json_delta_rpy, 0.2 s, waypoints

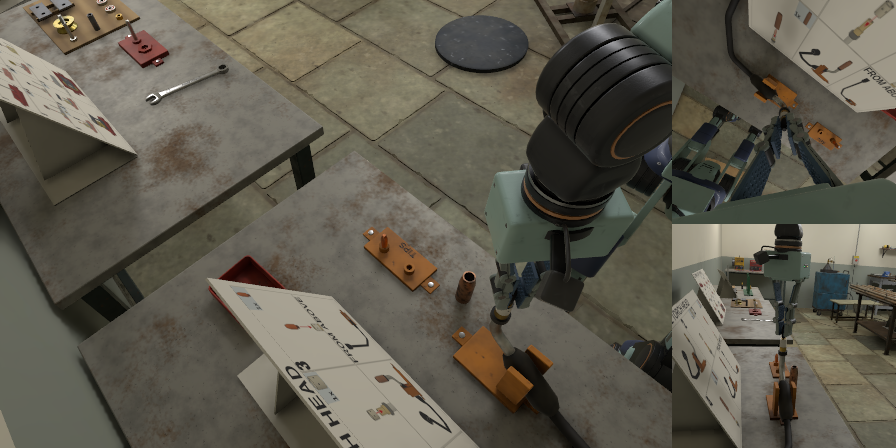R 531 -175 213, -2 1 -100, 68 -73 -2, 10. Camera 812 -141 699, -38 -43 -82, -66 75 -8

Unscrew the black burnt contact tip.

{"arm": {"position": {"x": -0.9, "y": 0.6, "z": 1.0}, "rotation": {"roll": 0.6, "pitch": -0.7, "yaw": 26.9}, "grip": 0.00}}
